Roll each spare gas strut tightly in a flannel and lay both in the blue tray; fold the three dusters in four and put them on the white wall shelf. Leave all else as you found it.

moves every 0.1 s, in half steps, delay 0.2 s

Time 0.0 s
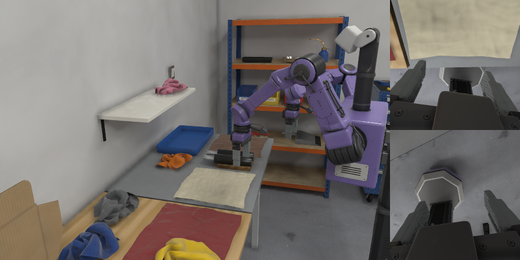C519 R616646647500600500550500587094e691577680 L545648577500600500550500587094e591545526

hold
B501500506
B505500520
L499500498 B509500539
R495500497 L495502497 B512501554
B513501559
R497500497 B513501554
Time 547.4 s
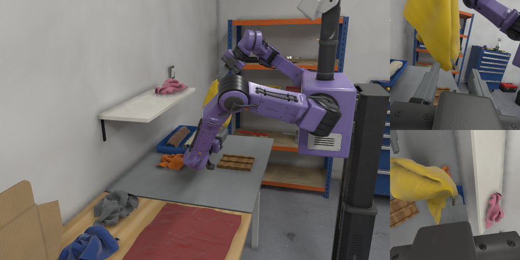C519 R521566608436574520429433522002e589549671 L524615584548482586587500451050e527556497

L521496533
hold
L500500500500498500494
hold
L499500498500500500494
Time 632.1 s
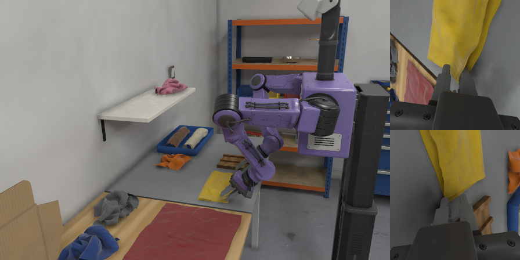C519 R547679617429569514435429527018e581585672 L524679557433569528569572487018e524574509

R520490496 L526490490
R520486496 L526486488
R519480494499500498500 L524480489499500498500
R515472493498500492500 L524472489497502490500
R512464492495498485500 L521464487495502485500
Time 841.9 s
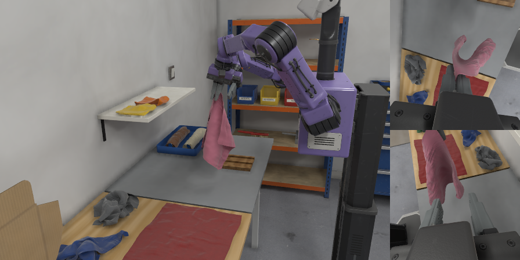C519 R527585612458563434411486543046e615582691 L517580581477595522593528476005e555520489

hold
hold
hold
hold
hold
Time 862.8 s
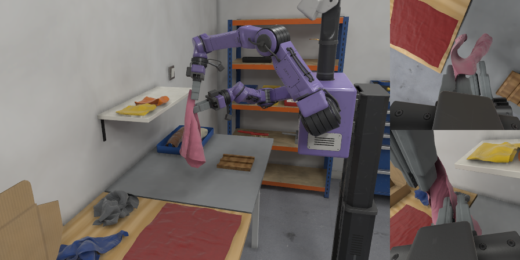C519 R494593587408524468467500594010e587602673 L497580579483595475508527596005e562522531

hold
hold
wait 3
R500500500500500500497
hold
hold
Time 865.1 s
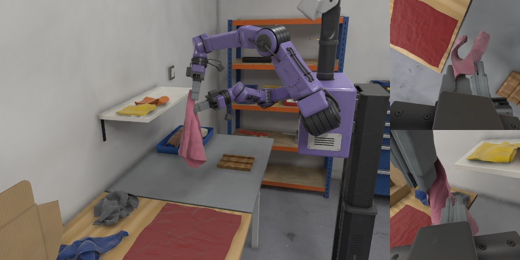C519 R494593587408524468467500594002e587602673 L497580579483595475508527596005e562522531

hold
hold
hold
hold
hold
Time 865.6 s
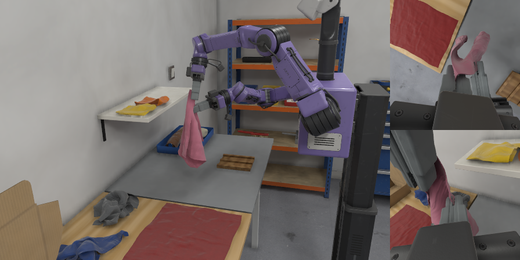C519 R494593587408524468467500594002e587602673 L497580579483595475508527596005e562522531

hold
hold
hold
R502500499500500500509
hold
R502500499500500500509
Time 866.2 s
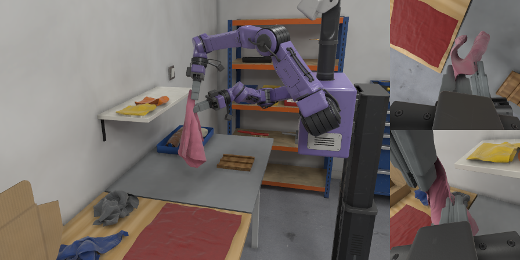C519 R494593587408524468467500594002e587602673 L497580579483595475508527596005e562522531

hold
hold
hold
hold
R504498501501496498500 L504498501500512500500
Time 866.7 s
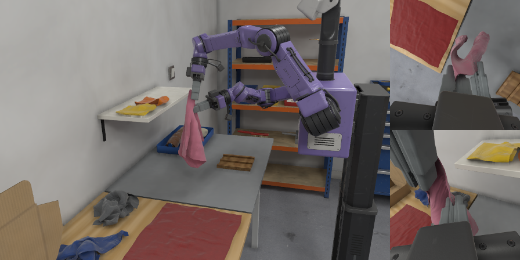C519 R494593587408524468467500594002e587602673 L497580579483595475508527596005e562522531

R509496502505490494500 L508498500499524498500
R513496502506486492500 L513498500499534498500
R515496502506484492500 L515498500499536498500
R515496502506484492500 L515496500499536498500
R515496502506484492500 L515496500499538496500
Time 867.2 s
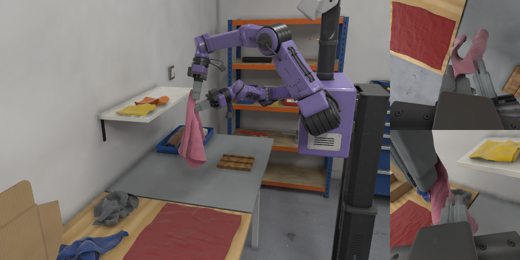C519 R495593587411528464462499592002e588600675 L498580579481595477521527594005e563520529

R516496504506484492500 L513498500499538496500e496490468
R516496504504484493500 L513498502499538496500
R516496504506484492500 L513498500499536498500
R516496504506484492500 L515498500499536498500
R516496506508484493500 L515498500499536498500
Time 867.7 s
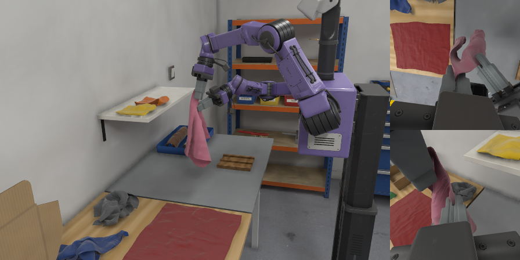C519 R499592588417534455451498587002e591594679 L501580579477596482546527584005e563518523

R518496505506484494500 L515498500497538497500
R518496505506484494500 L513496502497538497500
R516498506506484494500 L513498502497538497500
R516496506508484493500 L513498502498536499500
R518496505508484493500 L515498500498536499500
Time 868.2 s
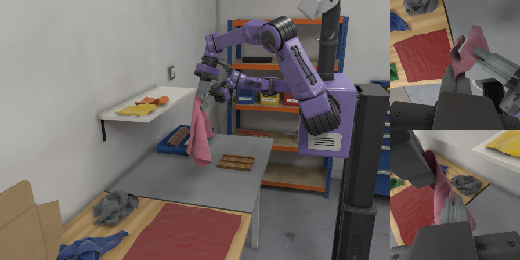C519 R502591589425540448442497581002e594589682 L503579580474596487568527568005e563516517

R520496504508484493500 L515498500498536499500
R520496504509484495500 L515498500498538499500e488502466
R519498507509484495500 L513498500498538499500
R519496507510482497500 L513498500498538499500
R521496506509482495500 L513498500498538499500
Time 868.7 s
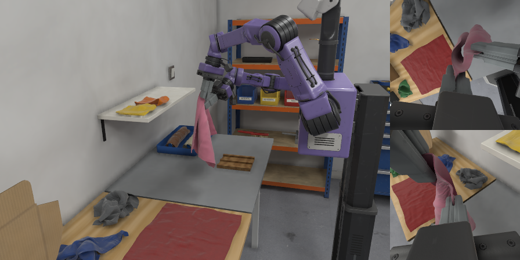C519 R506591590433547442432494574002e596585683 L506579580472596492584528547005e562515512

R523496506509484495500 L515498500498536499500
R523496506509484495500 L515498500498536499500
R523496506510484497500 L515498500498536499500
R523496506510482497500 L513498500498538499500
R524496503510482497500 L513498500498538499500
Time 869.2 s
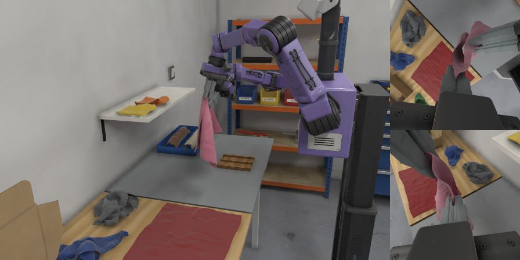C519 R511590592442553438424492564002e598583685 L509578580472596498593528522005e560516506

R524496503510484497500 L513498500498538501500
R526496503510484499500 L515498500496536501500
R526498505510484499500 L515496500496536501500e484510476
R526496505510482499500 L515498500496536501500
R525498505510484499500 L513498500498538501500
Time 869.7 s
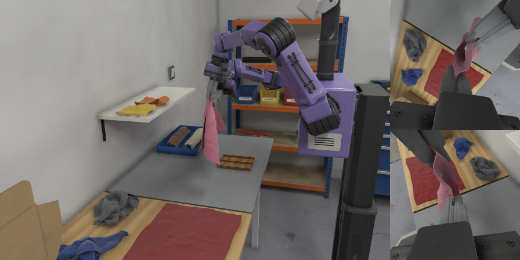C519 R516589593450558435417489554002e599581685 L512578580472596504596528496005e558517500

R523500506510484499500 L511498501498536499500
R516504506 L508496498496526499500
R512506507 L505494496
R509508508e507508502 L503492495496504501500
R505510509e504512501 L501492496496500501500
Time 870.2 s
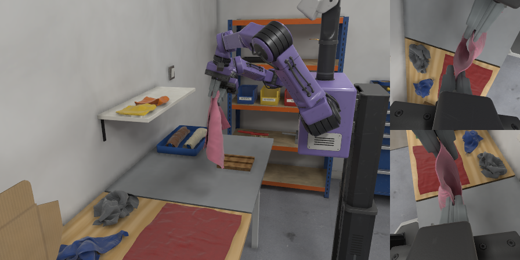C519 R520589594458562434411486544002e600580686 L514578580474596508592528472005e554520496

R503510510 L498490494494500502500
R503512510 L498492492494500502500
R503512510 L498490492494500502500
R503512510 L498490492
R503512510 L498490494496500501500
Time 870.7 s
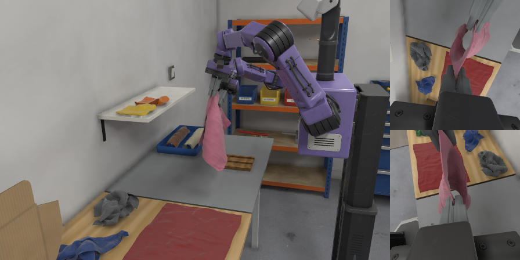C519 R521591596458562434411486544002e602582687 L514576579473596505591527470005e555519496

R503514510 L498488492496500501500
R503516510 L498488492495500504500
R503516511 L498488492
R503516511 L498488492496500501500
R503514511501500498500 L498488492496500501500
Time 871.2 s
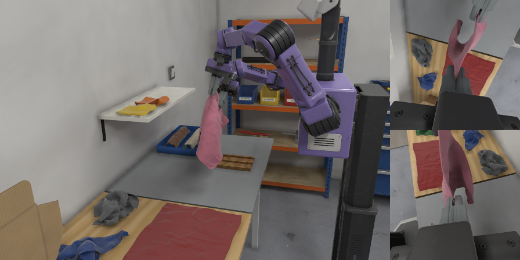C519 R522593597458562434411486544002e604583688 L514575577471596501591528469005e556519497

R502512508
L499492496
hold
hold
hold
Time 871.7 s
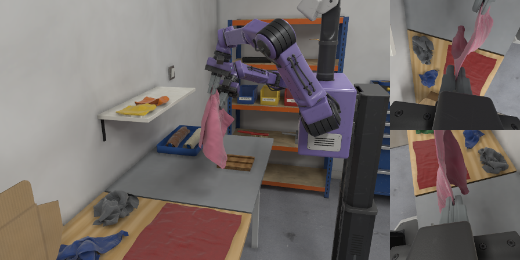C519 R522595599458562434411487544002e606583688 L513574577471596499591528469005e557518498

hold
hold
hold
hold
hold
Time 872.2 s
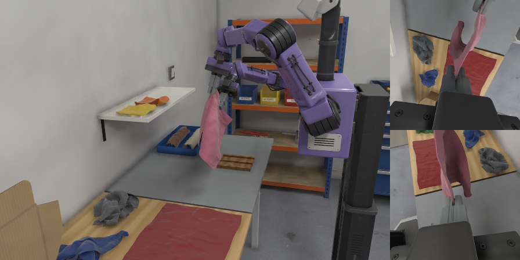C519 R522595599458562434411487544002e606583688 L513573576470596499591528469005e557518498

hold
hold
hold
hold
hold
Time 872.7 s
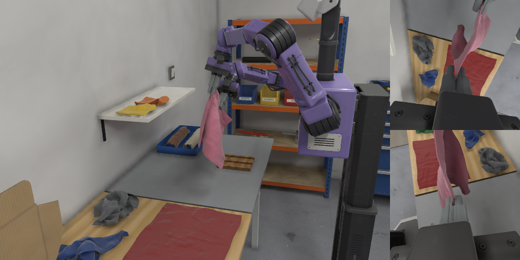C519 R522595599458562434411487544002e606583688 L513573576470596499591528469005e557518498

hold
hold
hold
hold
hold
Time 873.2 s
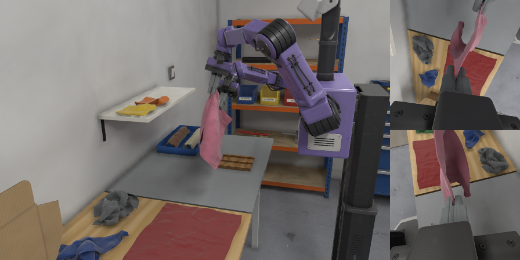C519 R522595599458562434411487544002e606583688 L513573576470596499591528469005e557518498

hold
hold
hold
hold
hold
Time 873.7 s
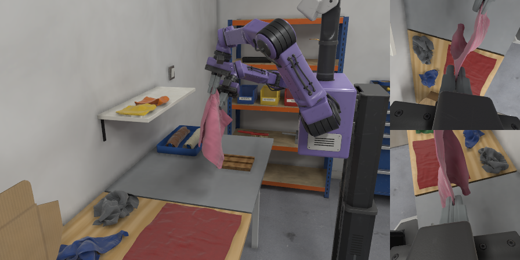C519 R522595599458562434411487544002e606583688 L513573576470596499591528469005e557518498

hold
hold
hold
hold
hold
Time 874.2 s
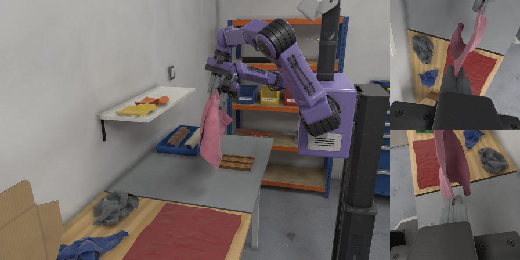C519 R522595599458562434411487544002e606583688 L513573576470596499591528469005e557518498

hold
hold
hold
hold
hold
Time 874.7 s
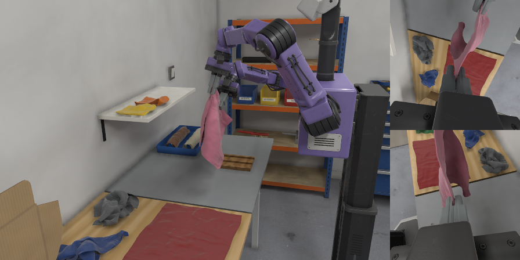C519 R522595599458562434411487544002e606583688 L513573576470596499591528469005e557518498

hold
hold
hold
hold
hold
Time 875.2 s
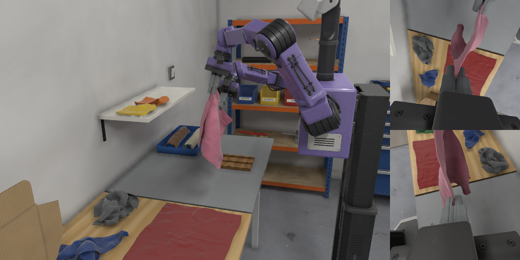C519 R522595599458562434411487544002e606583688 L513573576470596499591528469005e557518498

hold
hold
hold
hold
hold
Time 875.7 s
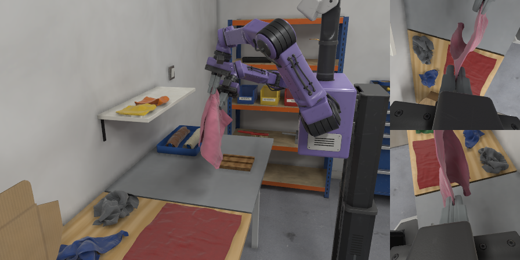C519 R522595599458562434411487544002e606583688 L513573576470596499591528469005e557518498

hold
R502508506 L498492494
R503512510 L497488490
R504514513 L496486487
R506516513 L496484487
R506516513 L493484485
R506516513 L493484485
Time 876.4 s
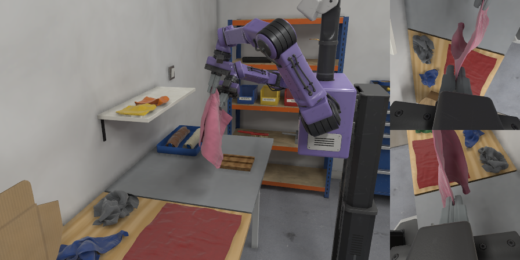C519 R523596600458562434411487544002e607584689 L513572575470596499591528469005e557518497

R505516515 L493484485
R504516513 L494484487
hold
R504508505 L498492494
L499494496
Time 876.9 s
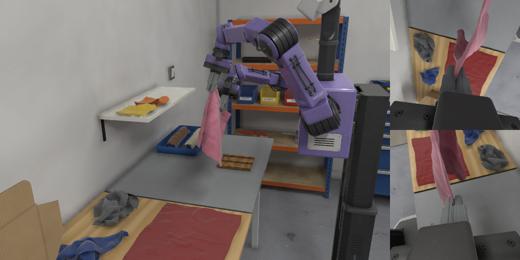C519 R524598602458562434411487544002e610584690 L512570573471596499591528469005e558518495

hold
hold
hold
hold
hold
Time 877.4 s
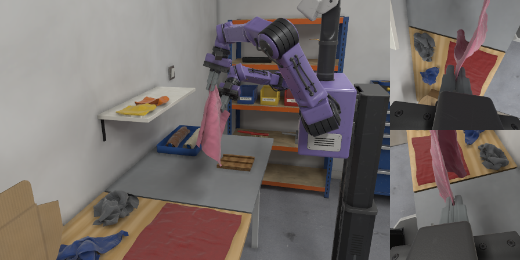C519 R524599603458562434411487544002e611584690 L512569572471596499591528469005e558518495

hold
hold
hold
hold
hold
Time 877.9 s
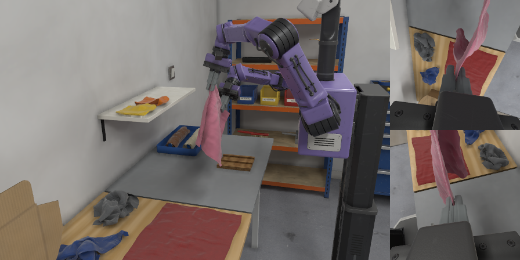C519 R524599603458562434411487544002e611584690 L512569572471596499591528469005e558518495

hold
hold
hold
R500506506 L498492494
R503510510 L497490490
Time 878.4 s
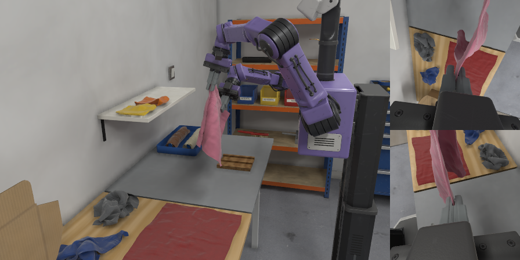C519 R524599603458562434411487544002e611584690 L512569572471596499591528469005e558518495

R503512511 L497486489
R503514511 L497486489
R503514511 L497486489
R503514511 L495486489
R503514511 L495486489
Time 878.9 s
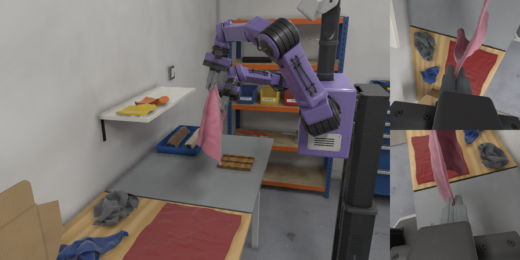C519 R524600604458562434411487544002e612585690 L512568571471596499591528469005e559518494

R503514511 L495486489
hold
R502508506 L498492494
hold
hold
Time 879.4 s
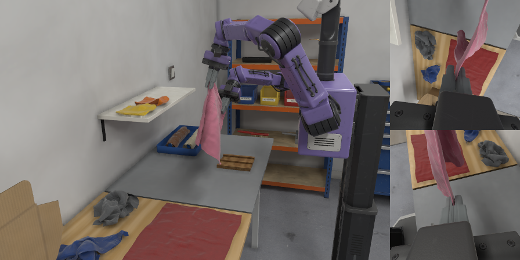C519 R525602606458562434411487544002e614585691 L511566569471596499591528468005e559517492

hold
hold
hold
hold
hold
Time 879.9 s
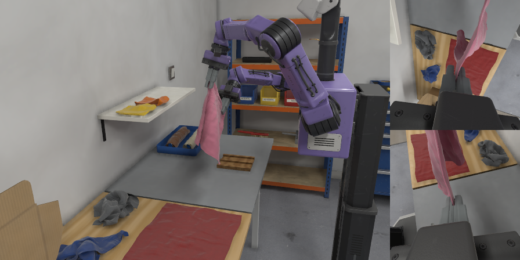C519 R525602606458562434411487544002e614585691 L511566569471596499591528468005e559517492

hold
hold
hold
hold
hold
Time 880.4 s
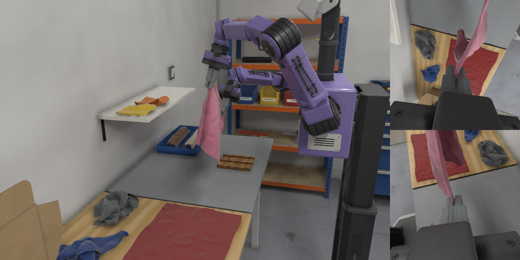C519 R525602606458562434411487544002e614585691 L511566569471596499591528469005e559517492

hold
hold
R501502502500500500490
hold
hold
hold
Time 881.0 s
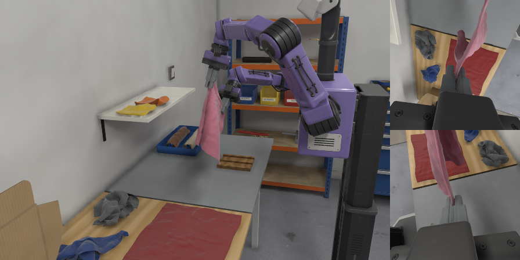C519 R525602606458562434411487544002e614585691 L511566569471596499591528469005e559517492

hold
R501504502504500499500 L499498498
R506504505508500498500 L501512496504500499500e489506485
R509504508515500495500e491496497 L504526493508500498500
R510508514521502494500 L507542488510500497500
R513510517527502494500 L507550483511500497500
R515512521531502493500 L509558481513500494500
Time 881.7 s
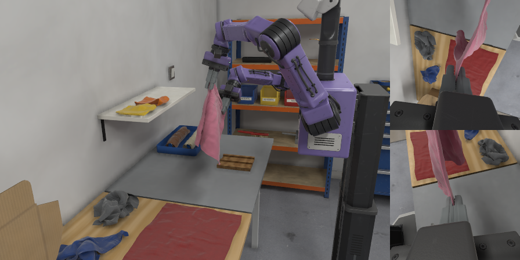C519 R526602607459565436411486543002e614585691 L511568569471596500591528469005e558518491

R517510522533502492500 L509564481515500493500
R517508522535502491500 L509570483515500493500e481536451
R517506522537502491500 L509574483515500493500
R517506522539500492500 L512576484515500493500
R517504520539500492500 L512578486515500495500
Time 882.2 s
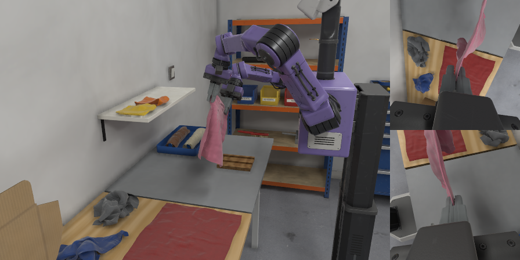C519 R529604610462579452411482541002e612581690 L513580565474596509592527471005e555522482

R518504518537500491500 L514576490515500495500
R517502514537502491500 L514574492515500495500
R514502510535502491500 L515568493515500493500e481538466
R511502509531502493500 L513564496513500494500
R510502505527500494500 L511556497511500495500
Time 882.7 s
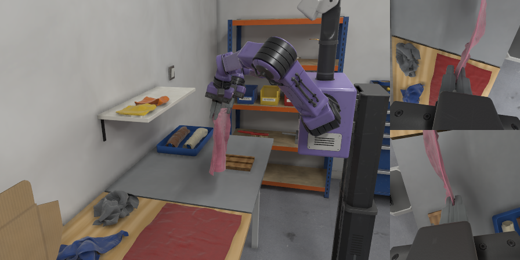C519 R532605614467591475409477536002e606576688 L515597563478596519593527475005e551529473

R509500503524500495500 L510546499510500497500
L508528500
L504514501504500499500
hold
hold
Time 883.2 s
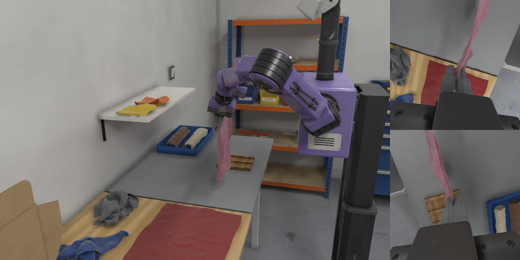C519 R534606616471595493409474532002e600570685 L517608562481594527594526476005e548535469

hold
hold
hold
hold
hold
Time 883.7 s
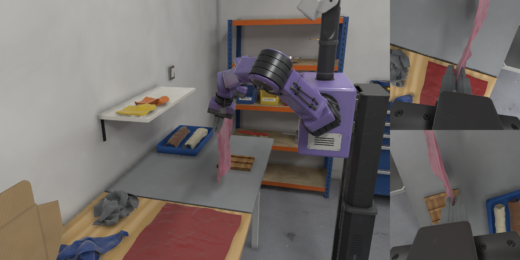C519 R534606616471596494409474532002e599570685 L517608562481594527594525477005e548535469

hold
hold
hold
hold
hold
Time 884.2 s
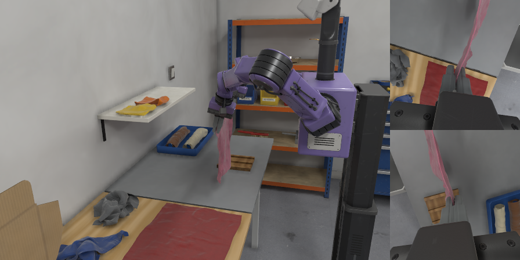C519 R535606616471596494409474532002e599570685 L517608562481594527594525477005e548535469

hold
hold
hold
hold
hold
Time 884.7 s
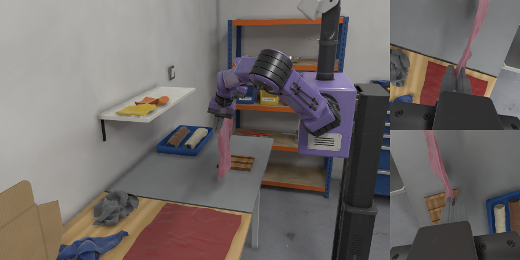C519 R535606616471596494409474532002e599570685 L517608562481594527594525477005e548535469

hold
hold
R519512494499500496500 L520512492499502496500
R538526488498498492500e507512504 L540524486498502492500
R556536483497498489500e512514507 L557534481495502489500
R559538482498498486500e511514507 L561536480494502487500
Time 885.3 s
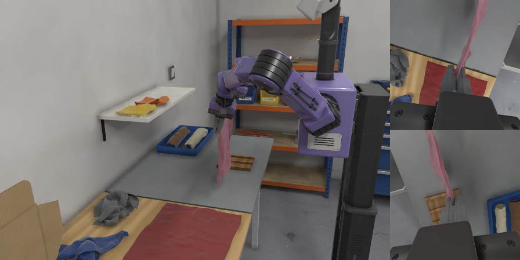C519 R536607615472596494408475532002e600570685 L519609562482595527594524476005e548536468

R556540483498498486500 L557540481494504487500
R546544486496498487500 L547544484494504487500
R531550491497498490500 L532550488e487514504
R513554496 L517554493e482516510
R497558503 L500560500e476518516
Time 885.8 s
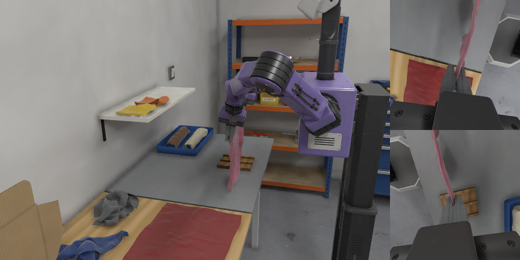C519 R547615612481598491406484531002e602573686 L530618558491597524595516473005e548536467

R483562505 L485560505e473518521
R467562510 L467562510e467522529
R456562513 L456560513e466524531
R444560517 L446560516e462528534
R439560519 L441558518e463530536
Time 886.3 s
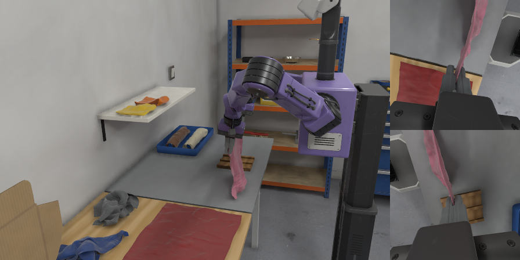C519 R545628612483598491406486531002e602579687 L528630558492597523595514473005e543540470

R437558519 L437556519e465532536
R435556520 L435556520e465536536
R435556520 L435556520e467540535
R433554520 L435554520e469538536
R433552520 L434550522e471540536
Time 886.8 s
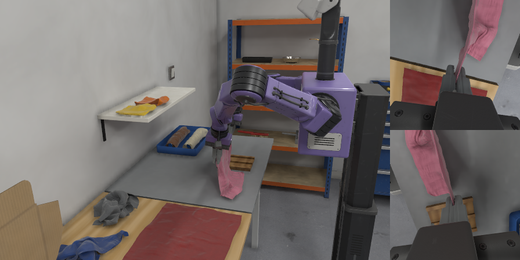C519 R532640616483598491406487530002e598585684 L516643562492597523595514473005e536546478

R431548521 L432546523e473542535
R431544521 L432542523
R429542521 L431542521
R429540521 L429540521
R429540521e468522470 L429540521
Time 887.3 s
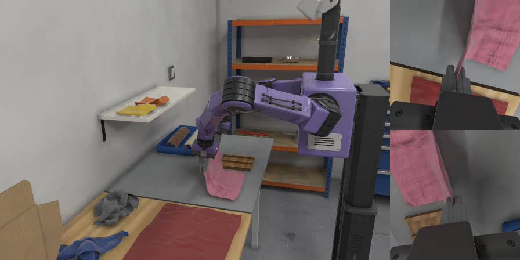C519 R518651620483598491406487531002e592591680 L502653567492597522595514473005e529555486

R429540521e467526466 L429540521
R429542521e466524464 L431538521
R427540520e463524459 L432538523
R432538518 L435538520
R452526513 L452526515
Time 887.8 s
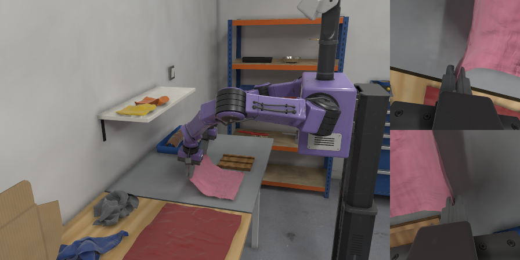C519 R503660625483598491406487530002e585596674 L487662571492597523595514473005e525565494

R473512508
hold
hold
hold
R500500500 L500500500
